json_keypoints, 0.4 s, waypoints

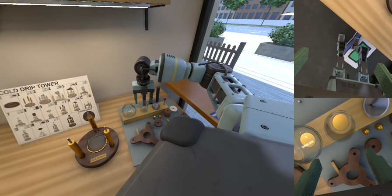R 468 -413 170, 0 0 -100, -67 -74 0, 73. L 328 159 404, 0 0 -100, 0 -100 0, 110. Base. Head -50 38. Camera 154 -66 557, 51 -60 -62, -77 -64 0
{"right": {"points": [468.5, -413.2, 290.4, 499.9, -378.5, 170.4, 437.0, -447.5, 170.3]}, "left": {"points": [328.6, 159.5, 524.1, 328.3, 94.2, 404.3, 328.3, 224.2, 403.9]}, "base": [0.0, 0.0, 0.000], "head": [-0.874, 0.663]}

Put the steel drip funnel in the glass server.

{"right": {"points": [446.4, -514.2, 251.6, 482.9, -484.5, 131.7, 410.3, -543.3, 131.5]}, "left": {"points": [328.7, 159.6, 524.3, 328.4, 94.3, 404.4, 328.5, 224.3, 404.1]}, "head": [-0.874, 0.661]}
